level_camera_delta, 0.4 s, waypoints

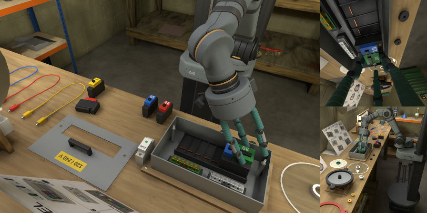R 247 460 354, 46 85 -24, 1 27 96, 51. Camera 1401, 2 66 75, 100 -3 0

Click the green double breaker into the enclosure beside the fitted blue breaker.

R499509500501500501489
